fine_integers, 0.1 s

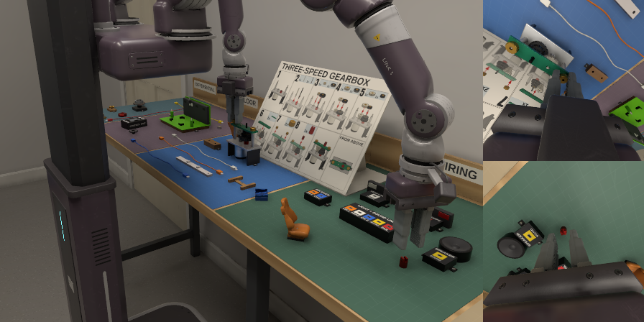R 230 -667 60, 0 0 -100, -92 38 0, 23. L 313 -11 117, 1 0 -100, -42 91 0, 15. Base. Camera -404 -1040 464, 55 76 -36, 81 -58 1
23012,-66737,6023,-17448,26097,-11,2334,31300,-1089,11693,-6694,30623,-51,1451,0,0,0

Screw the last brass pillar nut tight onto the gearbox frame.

23050,-66745,6005,-17451,26100,-5,2334,31328,-1110,11721,229,31362,-56,35,5,-10,-1
